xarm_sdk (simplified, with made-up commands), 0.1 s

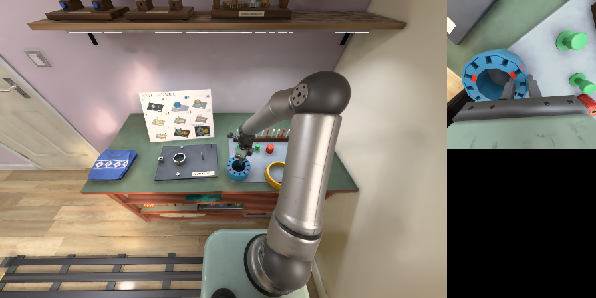R 492 46 54, 0 0 -100, 87 -49 0, 25. Base. Head 0 50. Camera 9 150 726, 64 0 -77, 0 -100 0
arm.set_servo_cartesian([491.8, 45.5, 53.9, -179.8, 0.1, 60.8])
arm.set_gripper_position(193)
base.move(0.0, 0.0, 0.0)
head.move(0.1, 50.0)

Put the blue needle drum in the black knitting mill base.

arm.set_servo_cartesian([491.9, 45.5, 58.9, -179.8, 0.1, 60.8])
arm.set_gripper_position(132)
